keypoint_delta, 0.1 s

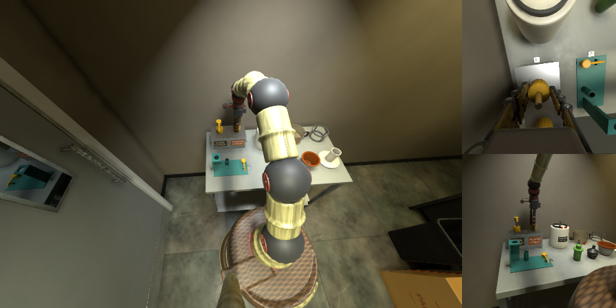R 44 762 728, 0 100 0, -1 0 -100, 48. Camera 933, 0 83 55, 100 0 0

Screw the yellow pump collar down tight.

R500500499528502487471500510
